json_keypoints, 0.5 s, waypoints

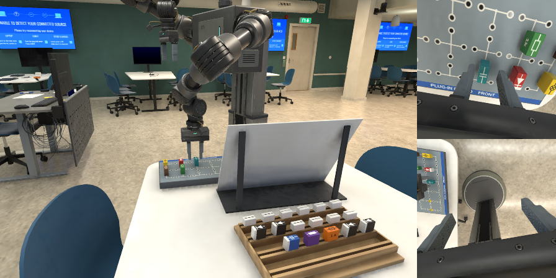R 300 -99 455, 0 0 -100, 0 -100 0, 110. L 343 215 72, 0 0 -100, 93 -37 0, 36. Base. Camera 817 1072 479, -50 -80 -32, -85 53 0
{"right": {"points": [300.6, -99.4, 575.2, 300.4, -34.3, 455.3, 300.3, -164.3, 455.2]}, "left": {"points": [342.5, 214.8, 191.7, 369.2, 204.4, 71.8, 316.9, 225.5, 71.5]}, "base": [0.0, 0.0, 0.000]}

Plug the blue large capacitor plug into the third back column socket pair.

{"right": {"points": [300.4, -99.1, 575.0, 300.4, -34.1, 455.0, 300.2, -164.1, 455.0]}, "left": {"points": [447.5, 337.3, 233.4, 468.1, 317.7, 113.5, 424.5, 353.4, 113.4]}, "base": [-0.1, 0.0, 0.000]}
